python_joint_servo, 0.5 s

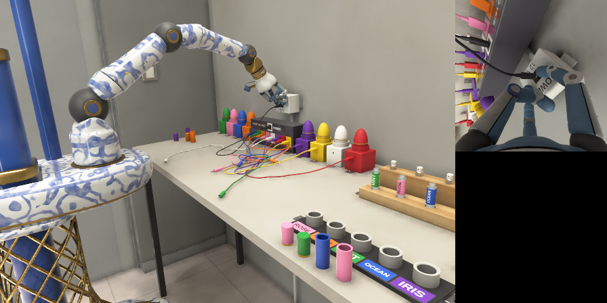R joints -3 49 0 59 -3 37 6, 801 33 185, 58 -1 -82, 82 0 58, 32, tips 0 28 103, 22 5 144, -21 6 144. Torso joints 553. Base. Camera -63 -1060 360, 47 85 -26, 86 -50 -7
arm.servo_j([-0.060, 0.858, -0.005, 1.029, -0.060, 0.642, 0.100])
arm.gripper.move(0.032)
arm.move_thumb(0.000, 0.028, 0.103)
arm.move_index(0.022, 0.005, 0.144)
arm.move_middle(-0.021, 0.006, 0.144)
torso.move(0.553)
base.move(0.000, 0.000, 0.000)

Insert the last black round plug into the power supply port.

arm.gripper.move(0.029)
arm.move_thumb(0.000, 0.028, 0.102)
arm.move_index(0.017, 0.010, 0.147)
arm.move_middle(-0.018, 0.009, 0.146)
